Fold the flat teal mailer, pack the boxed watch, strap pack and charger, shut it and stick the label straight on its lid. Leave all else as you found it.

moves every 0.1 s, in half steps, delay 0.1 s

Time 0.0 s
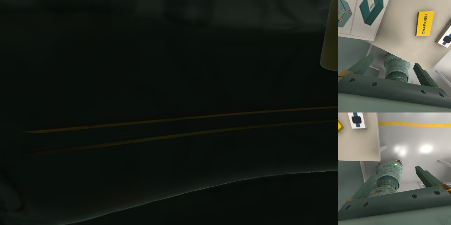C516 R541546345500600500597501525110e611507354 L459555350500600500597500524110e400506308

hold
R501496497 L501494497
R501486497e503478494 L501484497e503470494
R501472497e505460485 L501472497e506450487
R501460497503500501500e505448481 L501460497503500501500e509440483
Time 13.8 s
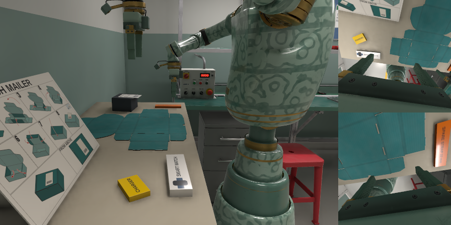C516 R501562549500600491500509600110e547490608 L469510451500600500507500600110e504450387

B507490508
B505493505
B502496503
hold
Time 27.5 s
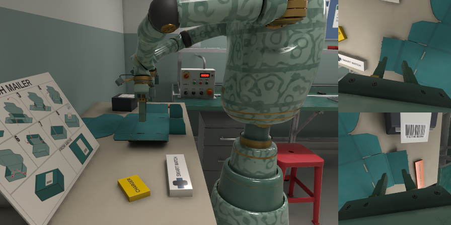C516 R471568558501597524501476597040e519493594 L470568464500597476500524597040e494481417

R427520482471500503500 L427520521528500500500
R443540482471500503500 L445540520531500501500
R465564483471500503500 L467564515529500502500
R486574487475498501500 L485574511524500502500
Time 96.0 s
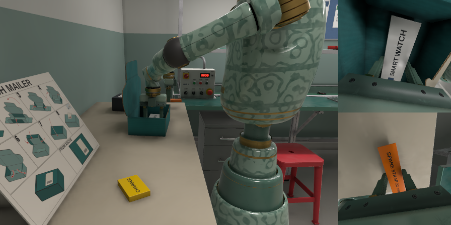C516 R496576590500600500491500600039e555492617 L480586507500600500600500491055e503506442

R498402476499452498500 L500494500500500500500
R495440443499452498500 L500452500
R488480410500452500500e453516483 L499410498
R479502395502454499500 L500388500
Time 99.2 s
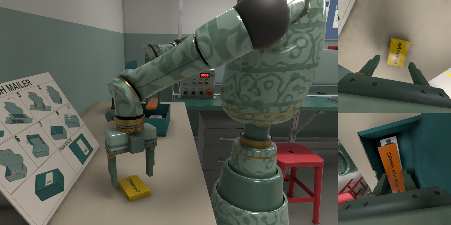C516 R479563506500600500400500509039e510505572 L474579382500600500588500548079e532489357

hold
hold
hold
L499498503
hold
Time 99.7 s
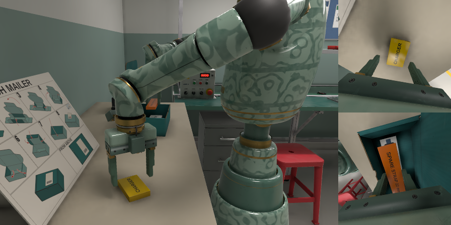C516 R479562506500600500400500509039e510505572 L474579383500600500588500548079e532489357

hold
hold
L499514514500498500500
L497528527e481512515
L499530522500498500500e485512513
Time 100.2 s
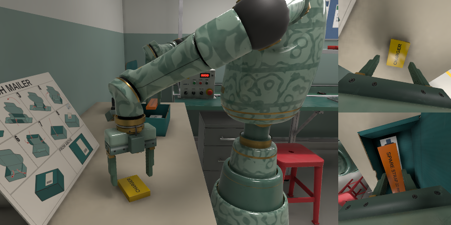C516 R480562506500600500400500509039e510505572 L473580384500600500588500548079e531490358

L501526506e491508508
L503516501
hold
hold
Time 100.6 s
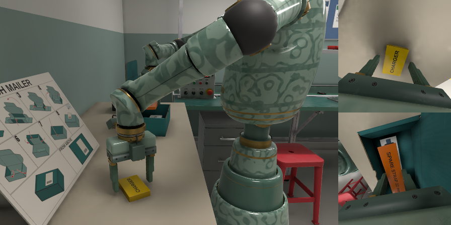C516 R479562506500600500400500509039e510505572 L473585387500600500587500549079e529492360

hold
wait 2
L501498497
hold
hold
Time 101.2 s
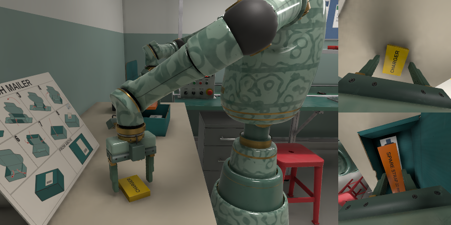C516 R479562507500600500400500509039e510505572 L473585387500600500587500549079e529492360

hold
R502514499 L502508499
R502532499 L502514496500500500472
R502548499 L502510496
R500558500 L502498499
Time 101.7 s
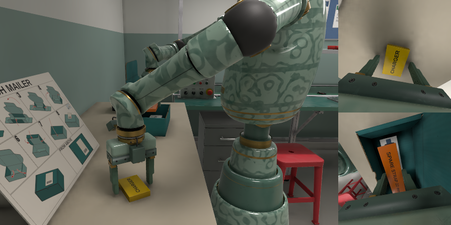C516 R480566506500600500400500509039e511507572 L473587386500600500587500549072e529493360

R501558502 L501480502
R503552501 L501458502
R502536499 L500428500500506500500
R500524500500500500513 L501402502500510500500
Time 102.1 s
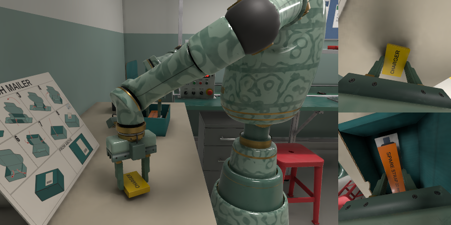C516 R480578506500600501400500509039e514513570 L473583386500600500587500549054e530491359

R501510502 L502394511502514499500
R501496502 L503400526502516499500
R500462500 L506434559500516500500
R500430500 L508470590499514498500
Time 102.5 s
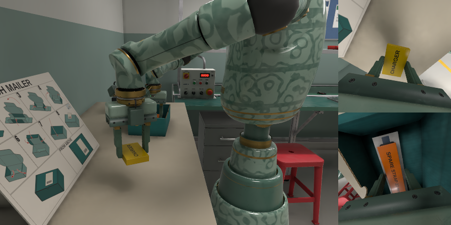C516 R480581506500600501400500509052e514515569 L474562388500600500592500540054e534483355

R500414500 L511492607499514498500
R504416507500500500495 L510500610500514500500e448504537
R524440537 L510504610500514500500e443506545
R546466573500498500497 L513504610502512499500e443508549
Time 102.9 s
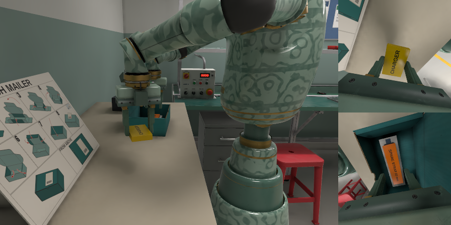C516 R480565507500600500400500509047e511506572 L475558410500600500595500530054e525483361

R556478590 L513504610502512499500
R560478592499498498495 L512504609500514500500
R559478591501498497500 L511506607500514500500
R557480592501496497496e572478581 L510506610501512502500
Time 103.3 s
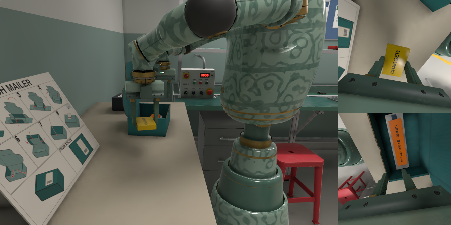C516 R489559522499600500400499508039e520501591 L478559431500600500598500522054e513485373

R557480592e579476577 L509504608501512502500
R556480585 L507504609502514499500
R535488553502498499500 L503504609502514499500
R513496518 L500502608500512500500
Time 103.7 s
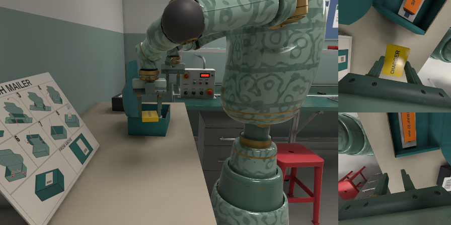C516 R502554543499600500400499506035e536495608 L480561457500600500599500511054e502488390

L500502608501512502500
L500502608501514502500
L503502609501514502500
L501500610501514502500
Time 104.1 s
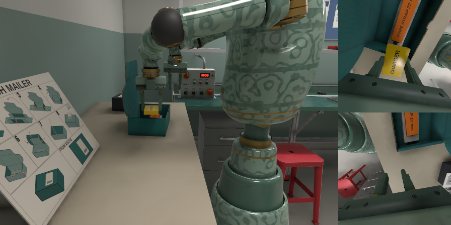C516 R504553546500600501400500505035e538494609 L480562481500600499600500501054e496490412

L500500608503512501500
L500500599503512501500
L499500563
hold
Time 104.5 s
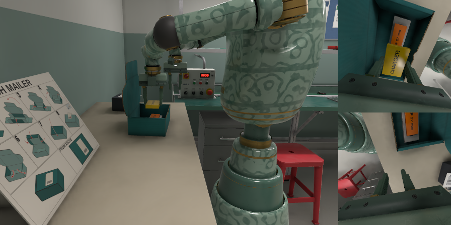C516 R504553546500600501400500505035e538494609 L480562504500600500600500492054e496492435

hold
hold
hold
hold
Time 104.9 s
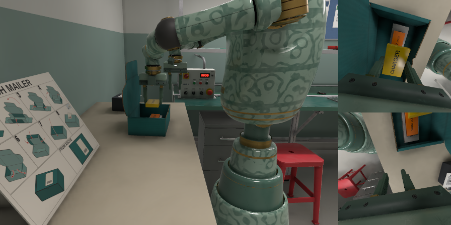C516 R504553546500600501400500505035e538494609 L480562507500600501600500491054e497492438

R501500502
hold
hold
hold
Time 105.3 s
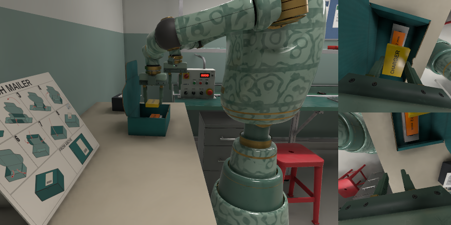C516 R504553546500600501400500505035e538494609 L480562507500600501600500491054e497492437

L503514501
L503532501500502500500
L502556499
L500570500
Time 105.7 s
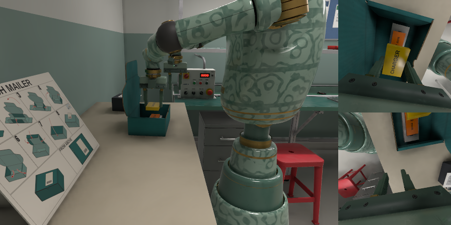C516 R504553546500600501400500505035e538494609 L480567507500600501600500490054e497495438

L500558500
L502536499498500501513
L502514499
hold
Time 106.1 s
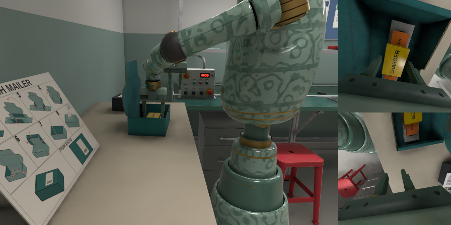C516 R504553546500600501400500505035e538494609 L480578507500600500599500490067e501502441

hold
L499494498
L500468500
L500440500
L501428502
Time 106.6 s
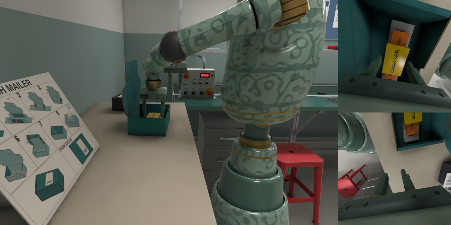C516 R504554546500600501400500505035e538494609 L480575507500600500600500490067e500501440

L501426495502500499494
L498428469503500498500
R497494499 L497430442506500499489
R475468493496500500500 L495430427506500499500
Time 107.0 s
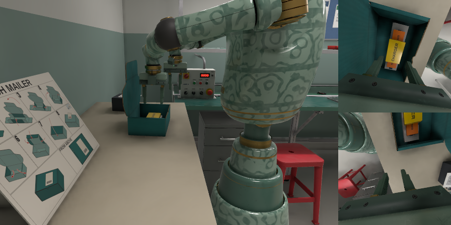C516 R504554546500600501400500505035e538494609 L480559505500600501599500490061e496491434

R452440489491502501500 L494430425506500499493
R442428487491502501500 L495430427506500499500
R437426488491502501500 L495430427507500496497
R435432487491502501500 L492432426507500496500
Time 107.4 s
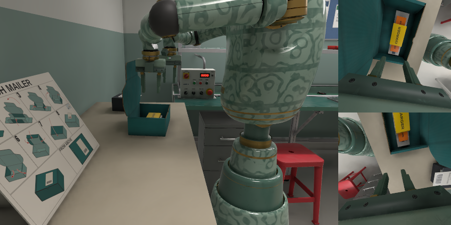C516 R495543544500600496400500506035e534490608 L479544489499600507599501490048e494483414

R430440490491504501500 L483434431508500498500
R421458495491504501500 L455448450508500498500
R409478499492502502500 L426466471508500498490
R404494502492502502500 L406488494506500499500
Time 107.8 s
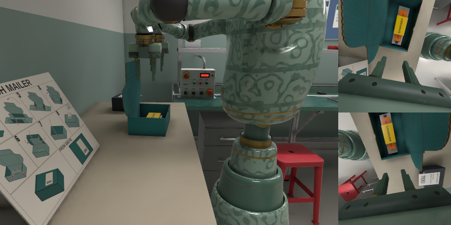C516 R480530542500599489400501508035e526485604 L474531475501599513599500490045e497476399

R411504503492502502500 L408502509506500499500
R446504503 L445504509
R483502503 L483500503
L500498500
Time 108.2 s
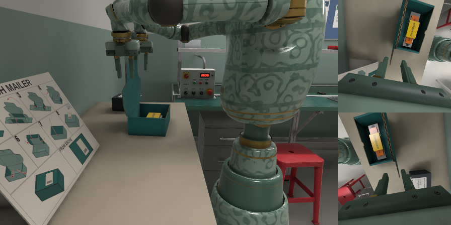C516 R462530542500599483400501509035e519486596 L456530475503598517599499490035e495478405

hold
hold
R500502500
hold
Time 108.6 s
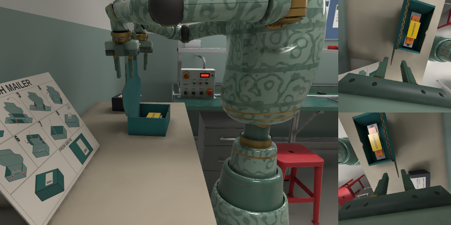C516 R462530542499599483400500509035e519486596 L456529475502598517599499490035e495478405

R501500497 L501500502
hold
R500500500 L500500500
hold
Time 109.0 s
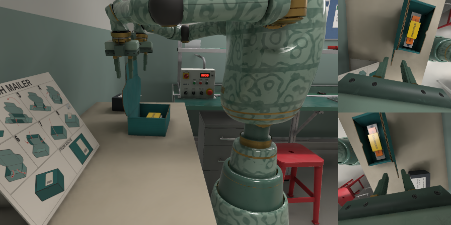C516 R462530542498599483400500509035e519487596 L456530475502598517599500490035e495478406

hold
R500518500499500498497 L500518500500500500497
R497536499 L497536499500500500494
R495544499499500498495 L497544499501500497500
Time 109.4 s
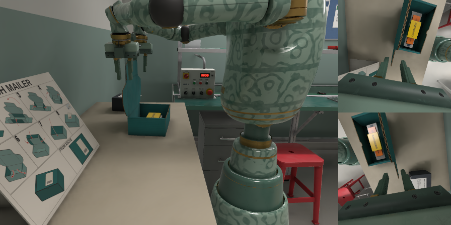C516 R462533542499599483400501509032e519487596 L456532475502598517599499490029e495479406

R496542500499500498493 L497542499501500497496
R497542499501500497500 L497542499499500498500
R497538499501500497500 L497538499499498498500
R499524498 L497524499
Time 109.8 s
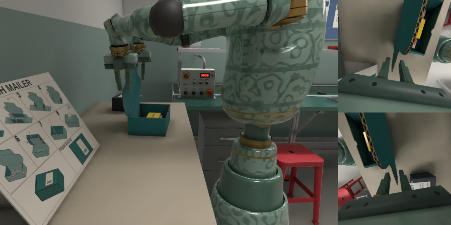C516 R461542542502599483400503509025e519492594 L455542475504598517599497490025e495484407

L500508500500500500500
L502498499
R503498501500500500475 L502498499500500500475
hold
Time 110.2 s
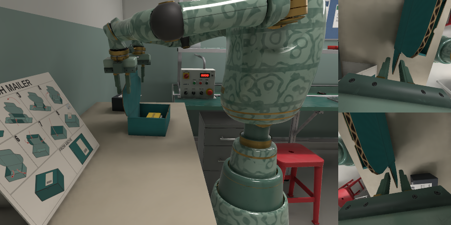C516 R461544542502599483400503509025e519494593 L455544475505598517600497491025e496486408

hold
hold
R500500500500502500500 L502498499500498500500
R504500500501516502500 L505498501500484500500
R511500498501532502500 L510498501500470500500
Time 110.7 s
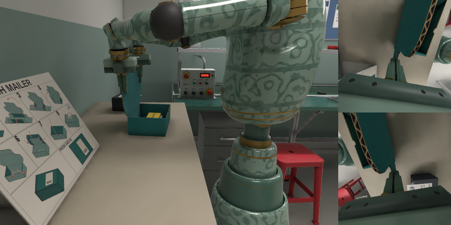C516 R461544542502598483401504510002e519494594 L455544475505598517600497491002e496486408

R512500497501538502500 L513498502498464501500
R511500496501538502500 L513498502500462500500
R511500496501538502500 L513498502500462500500
R512500493501538502500 L513500502501462502500
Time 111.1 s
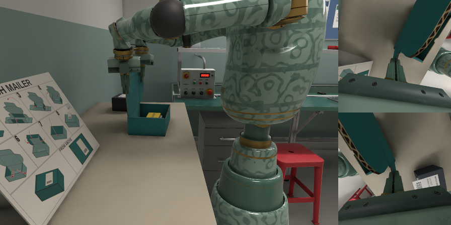C516 R463544542496599484406502535002e521493596 L457544475499599517599498516002e496485405

R512500493499538503500 L514498504499462503500e501484490
R512500493499538503500 L515500505499460503500e500482496
R513500490499538503500 L513500506501460502500
R513500490500536504500 L515500505501462502500
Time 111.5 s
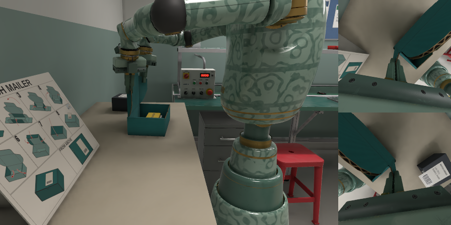C516 R465544540490599486420500560002e523492599 L460544476492598516590500544002e496482403

R513500490499536505500 L515500505500464504500
R513500490500536507500 L515500505501464506500
R514502488498536508500 L516502507503464505500
R514502488498536508500 L514502508504464507500
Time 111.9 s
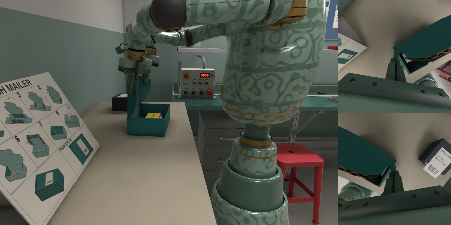C516 R468545539483598490440497580002e524492600 L462544477484598514574503568002e496480402

R514502488497536511500 L517502509504464507500
R514502488497536511500 L517502509504464507500
R514502488497536511500 L517502509505464509500
R514504488495536512500e502516496 L515504510505464509500
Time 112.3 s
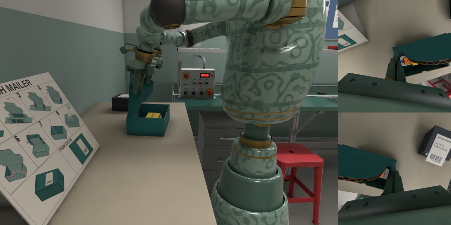C516 R471545537474596495465495594002e525492600 L466545479474596511552504585002e496479403

R514506488495534512500 L515504510506466510500
R514506488494534513500 L515504510508466509500
R514506488494534513500 L515504510508466509500
R514506488495532515500 L517506509509466511500
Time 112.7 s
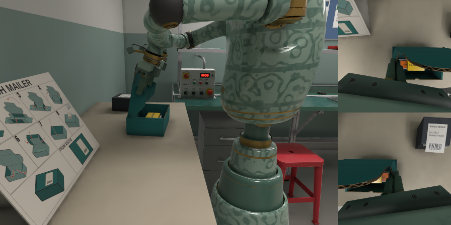C516 R473546535465594500489496599002e525495599 L468546480465593508530503595002e495478406

R518510487493528520500 L520510507510470517500
R522516490494522526500 L524516505509476523500
R525520490496516530500 L524520502507484528500
R526522492498512533500 L524520502506488531500
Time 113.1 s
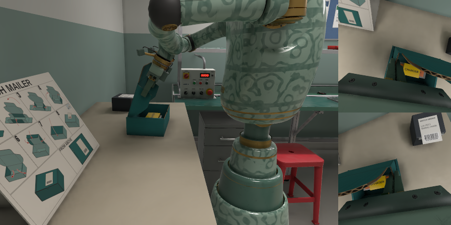C516 R476549532451587505514502599002e526500598 L472548482450586504504497600002e494480410

R525524495502504536500 L525524499504494535500
R526526497505500536500 L524526498502500536500e508558518
R524528498505498536500 L522528499500502537500e520588507
R521530497503498537500 L521530500501502538500e532606500
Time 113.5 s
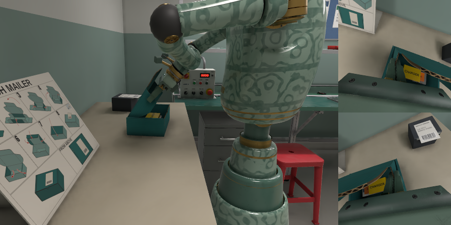C516 R481554531430571509518506598002e532509598 L477553482430571505500493600002e495489414

R520530498505496536500 L518530499499502538500e542604497
R518532499509494536500 L517532497497504539500e547596494
R517534497509494536500 L514534496497504539500e548586495
R515532498507496533500e511530482 L512530497497504534500e547572498
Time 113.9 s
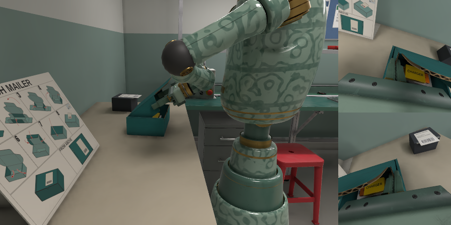C516 R485560531413547510514506599002e538517596 L481560481412548507504493600002e503510414

R511520498505496520500 L506518499499502522500e530542499
hold
L500500500498500501500
hold
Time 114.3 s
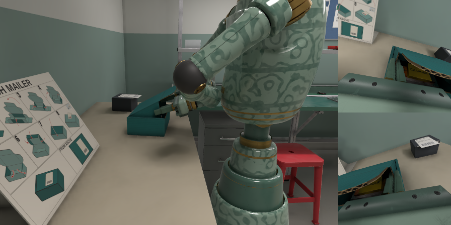C516 R487564532406532510512505599002e540521594 L483564481406532509507495600002e510520413

R503502498 L500500500499500498518
hold
L500498500
hold
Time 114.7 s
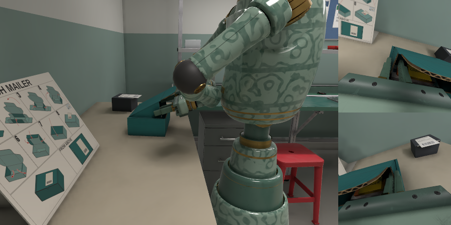C516 R487564531406532509512505599002e540521594 L483564481406533509507495600020e510520413

hold
L501500502e525526483
Le549548469
L502500499e562554467
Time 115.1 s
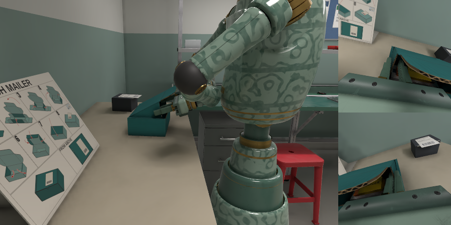C516 R487564531406532509511505599002e540521594 L483564481406533508507495600020e512522412

R502500499500500500500 Le564552470
Le568552477
L503498501e573550483
L503498501e576544488
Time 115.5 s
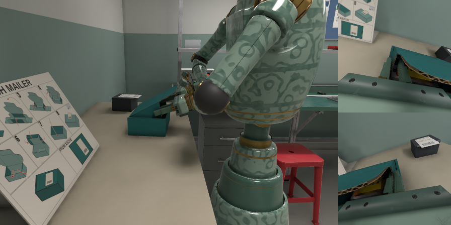C516 R487565531406532510512504599002e540521594 L482564481406533508507495600020e526534406

Le580540495
L501500502501502502500e582538501
Le585536507
L521492500e577528506
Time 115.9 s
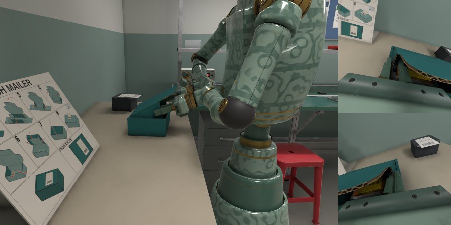C516 R487565531406532510512504599002e540521594 L482564481406533508507495600020e543543405

L551482496
L547480473
L510486437
L480490417500500496500
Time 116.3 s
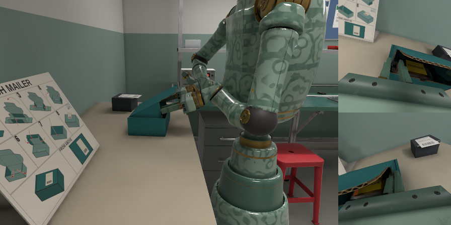C516 R487565531406532510512504599002e540521594 L490561478406533508507495600020e556547403

L468486417496500486500e483466427
L470474439495500471500e474474455
L473464469492500454500e469492502
L476458495490502443500e463512551
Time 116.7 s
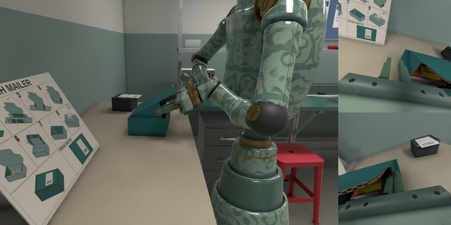C516 R487565531406532510512504599002e540521594 L484558462410544508507496600020e554540388

L478456510490502439500e457526598
L475462528492502442503
L468472553492502447500
L463484572494502453514
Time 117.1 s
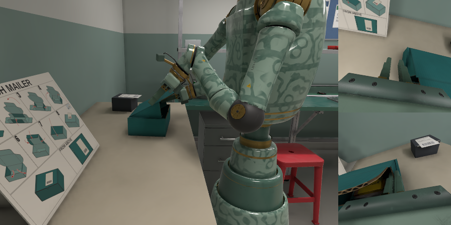C516 R487565531406532510512504599002e540521594 L479549463437577506508499600023e545544407

L460492583496502461500e452470652
L460498587497500467511e448454622
L460498590496498470500e439442595
L462510586496500470500e424432556
